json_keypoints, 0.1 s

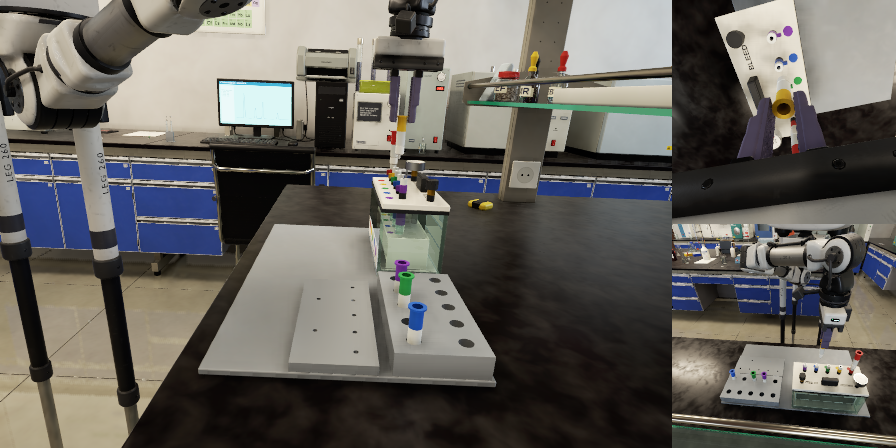R 727 239 273, 0 0 -100, -95 -30 0, 20. Base. Camera 845 -494 302, -29 91 -30, 95 31 4
{"arm": {"points": [727.1, 239.5, 393.2, 745.8, 245.1, 273.2, 707.9, 233.3, 273.3]}, "base": [0.0, 0.0, 0.000]}

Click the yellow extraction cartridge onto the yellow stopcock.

{"arm": {"points": [714.4, 288.2, 386.2, 723.9, 291.5, 266.2, 704.8, 285.5, 266.2]}}
